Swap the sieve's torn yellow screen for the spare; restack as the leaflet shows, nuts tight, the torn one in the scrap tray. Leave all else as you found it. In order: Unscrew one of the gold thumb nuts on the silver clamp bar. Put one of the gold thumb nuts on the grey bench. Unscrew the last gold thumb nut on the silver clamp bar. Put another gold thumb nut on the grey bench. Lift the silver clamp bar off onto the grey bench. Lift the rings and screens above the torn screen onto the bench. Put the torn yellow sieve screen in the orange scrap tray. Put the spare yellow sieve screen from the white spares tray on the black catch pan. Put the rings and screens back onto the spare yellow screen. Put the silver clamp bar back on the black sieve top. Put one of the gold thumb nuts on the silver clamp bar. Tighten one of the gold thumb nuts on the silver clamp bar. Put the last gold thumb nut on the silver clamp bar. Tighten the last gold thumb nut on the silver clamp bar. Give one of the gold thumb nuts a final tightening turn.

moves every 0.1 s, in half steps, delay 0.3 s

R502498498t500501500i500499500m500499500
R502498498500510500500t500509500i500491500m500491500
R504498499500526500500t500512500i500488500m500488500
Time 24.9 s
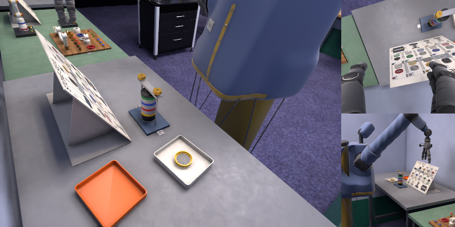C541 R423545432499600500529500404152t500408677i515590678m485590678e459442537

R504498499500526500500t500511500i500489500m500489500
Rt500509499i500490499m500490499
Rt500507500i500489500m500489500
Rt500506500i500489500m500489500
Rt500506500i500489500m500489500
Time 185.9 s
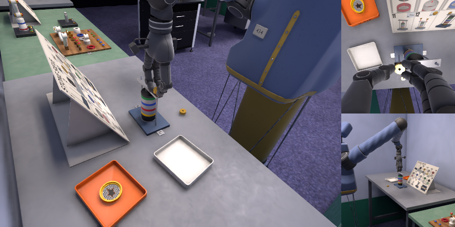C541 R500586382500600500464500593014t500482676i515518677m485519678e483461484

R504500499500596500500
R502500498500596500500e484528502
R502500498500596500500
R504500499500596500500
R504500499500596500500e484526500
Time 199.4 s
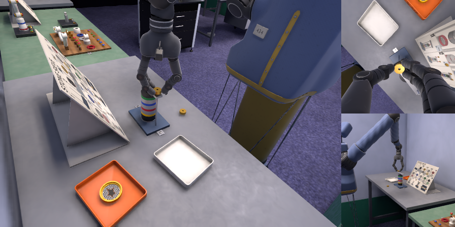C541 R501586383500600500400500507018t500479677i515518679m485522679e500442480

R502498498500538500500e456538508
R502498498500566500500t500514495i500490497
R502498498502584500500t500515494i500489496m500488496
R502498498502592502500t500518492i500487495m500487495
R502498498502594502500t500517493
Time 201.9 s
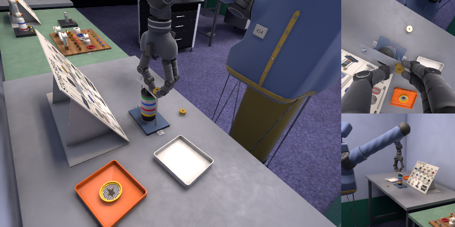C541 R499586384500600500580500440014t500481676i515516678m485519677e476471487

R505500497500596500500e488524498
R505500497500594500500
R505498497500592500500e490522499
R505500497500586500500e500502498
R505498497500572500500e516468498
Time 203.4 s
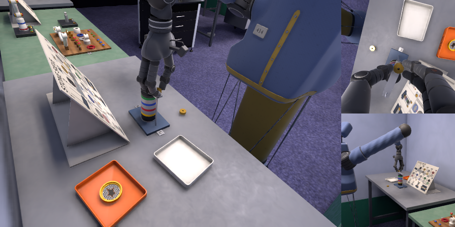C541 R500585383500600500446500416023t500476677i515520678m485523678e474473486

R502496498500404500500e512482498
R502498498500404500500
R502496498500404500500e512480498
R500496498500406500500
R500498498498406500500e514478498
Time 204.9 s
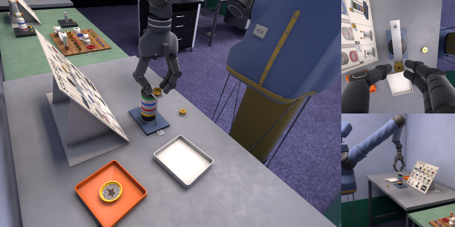C541 R500585383500600500585500552030t500473677i515525678m485525678e489453484

R504496501500402500500
R504496499500400502500
R504498499498400500500e525478492
R504498501498402500500
R504498501498402500500
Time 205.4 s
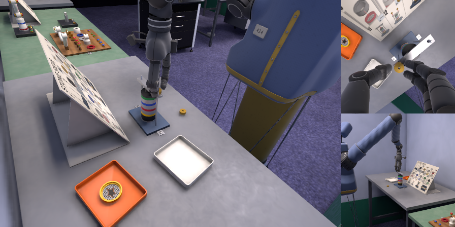C541 R500585382500600500509500600030t500473677i515525678m485525678e496446482

R504498501500402500500
R504500501500400502500e531478484
R504500501498410500500t500505500i500495500m500496500e515490492
R504498501500426500500e475520508
R502500502500450500500t500505500m500496500e451538515
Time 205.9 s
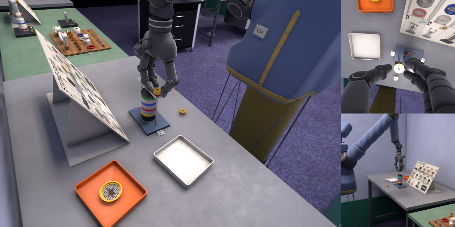C541 R500586383500600500424500565030t500473677i515526678m485525678e504439479

Rt500505500i500495500m500496500e460534510
Rt500501500i500495500m500496500
R504498499i500495500m500496500
Rt500502499i500499500m500499500
Rt500509497i500496498m500495498
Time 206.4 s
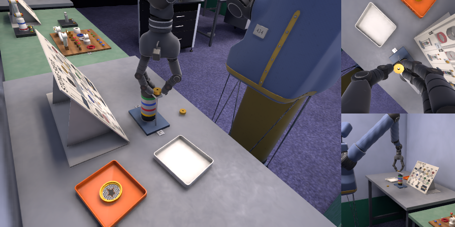C541 R500586383500600500401500513021t500477677i515520678m485521678e500442481

Rt500515494i500491496m500490496
R502498498500514500500t500519492i500487495m500487495e471526506
R502498498500544500500m500487495e448548511
R500498500500570500500t500517493i500489496m500486495
R500498500502586500500i500490496
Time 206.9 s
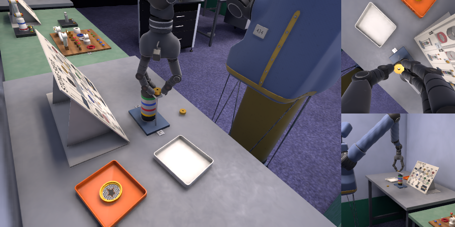C541 R501586383500600500401500513017t500479677i515518678m485519678e500443481

R502498498502596500500
R502500500502598500500e475530503
R502498500502596500500
R502498500502596502500
R504500501502596502500e478528501
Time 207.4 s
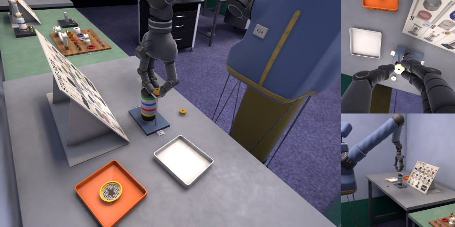C541 R500586382500600500430500572015t500480676i515516677m485519678e489453484

R504500501500594500500
R504500501500594500500e480526501
R504498501502596500500
R506500501502594500500
R506500501502594500500e482528501
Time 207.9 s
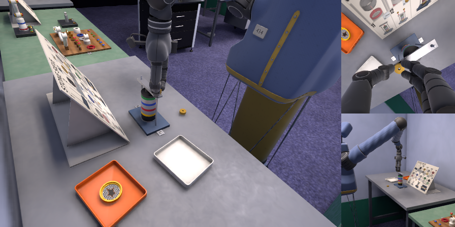C541 R500586382500600500515500599015t500480676i515516677m485519678e483460485

R506500501500592500500e494510499
R506500501500588500500e494508499
R506500499502584500500
R506500499502588498500e484524500
R506500499500592500500
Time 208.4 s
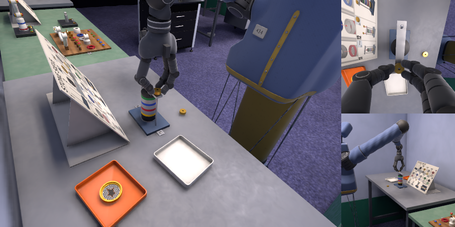C541 R499586383500600500587501549015t500480676i515516677m485519678e480465486

R506500499500594500500
R506500499500594500500e486526500
R507500497500594500500
R507500497502594500500e486524498
R507500497500596500500
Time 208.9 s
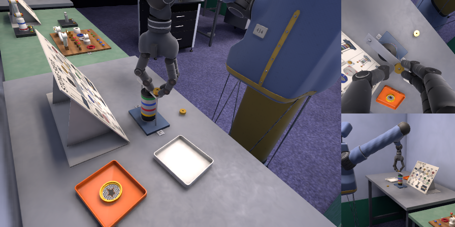C541 R499586384500600500594500466015t500480676i515516677m485519678e476470487

R507500497500596500500e488524500
R505500497500594500500
R505500497500594500500e488524498
R505500497500596500500
R505500497500594500500e490520497
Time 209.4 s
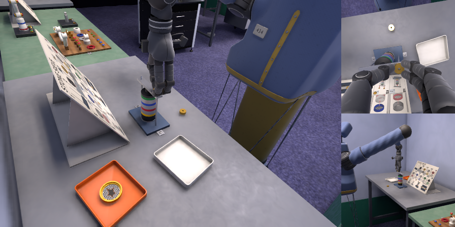C541 R500586384500600500531500405015t500480676i515516677m485519678e473475487

R505500497500582500500e507488497
R503500496500564500500t500514495i500492497m500488495e527452498
R503500496500540500500t500506498i500497499m500495498e524458499
R502498498500516500500t500499500i500501500m500501500
Rt500498500i500502500m500502500
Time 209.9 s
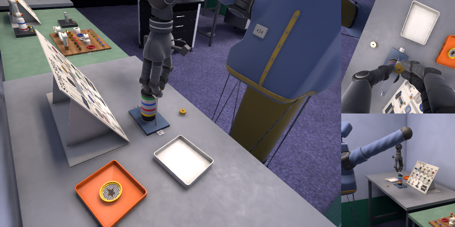C541 R501586383500600500447500415015t500480676i515516677m485519678e472478486

R502496500500494500500t500497500i500503500m500503500
R502494500500472500500t500497500i500505500m500504500
R502492500498444500500t500496499i500507500m500504500e508486501
R502494500498422500500t500497500i500507501e510482501
R502496500500410502500
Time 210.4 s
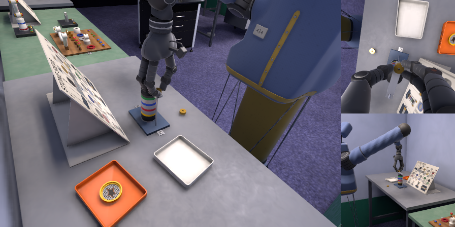C541 R501586383500600500434500425020t500477677i515518677m485521678e475472486

R502496500500404502500i500502501e512482498
R500496498500404500500
R500496498500406500500e512480500
R500498500498404500500
R502498498498404500500e514478500
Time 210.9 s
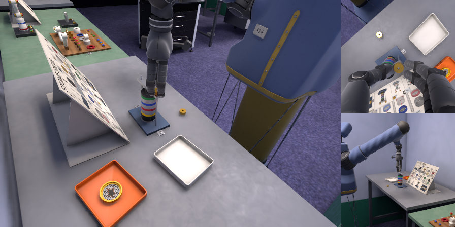C541 R500585383499600500501500400029t500473676i515525678m485525678e479466486

R502498498500404500500
R502496498500404500500e519478495
R502498498500404500500
R502496498500404500500e519478497
R502498498498404500500
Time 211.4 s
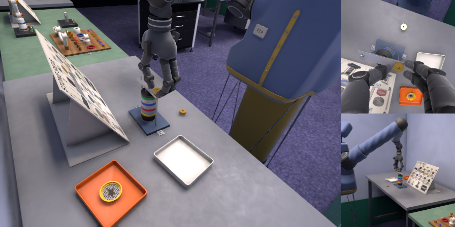C541 R500585383500600500580500440029t500473676i515525678m485525678e483460486

R502496498498404500500e519478495
R504496499500406500500
R505496497500404502500
R504498499498404502500e523478493
R504498501498404500500
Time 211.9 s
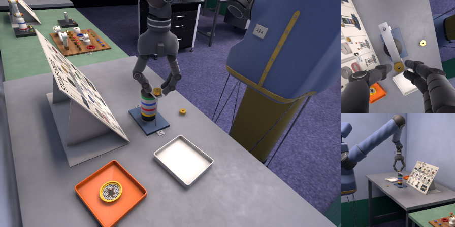C541 R499585383500600500596500528029t500473676i515525678m485525678e489453484

R504496499498404500500e525476492
R502496498500404500500
R504496499500404500500
R506498499498404500500e523480491
R504500503498404500500
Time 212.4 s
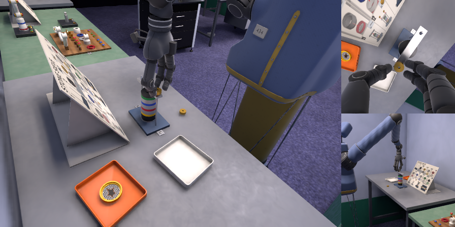C541 R500585382500600500536500593029t500473676i515525678m485525678e496446482

R504498501500402500500
R504500501500400500500e531480484
R504502501498400500500t500501500i500498500m500499500
R504500501498414500500t500505500i500495500m500496500e500500498
R502498500500432500500i500495500e464528511
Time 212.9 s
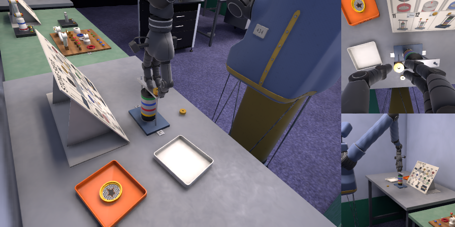C541 R501586383500600500446500584029t500473676i515525678m485525678e504439479

R502498500500460500500t500505500i500495500m500496500e453536515
R502500500500486500500t500505500i500495500m500496500e464530509
Rt500500501i500495500m500496500
Rt500500499i500495500m500496500
Rt500503499i500499500m500499500
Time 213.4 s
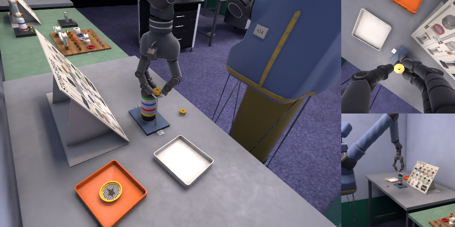C541 R501586383500600500404500529021t500478677i515521678m485521678e502441480

Rt500510496i500494497m500494497
R504498501500502500500t500516494i500489495m500489496
R504500499500522500500t500518493i500486494m500486495e465532507
R502498498500552500500e448548513
R500498500500576500500t500515494
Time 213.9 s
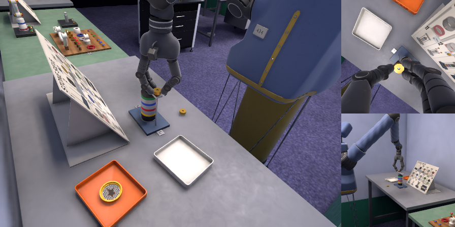C541 R501586383500600500404500528018t500479676i515518679m485520678e500442480

R502500498502592500500
R502500498502598500500
R502500500502596502500e475528503
R502498500502596502500
R502500500502598500500e475528503
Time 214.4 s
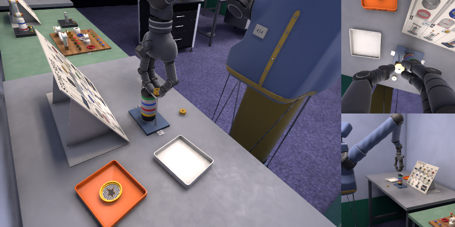C541 R500586382500600500432500573014t500481676i515517678m485518677e491450483

R502500500500598500500
R504500501500596500500e477528503
R504500501502596500500
R504500501502598500500
R504500501502596500500e480528501
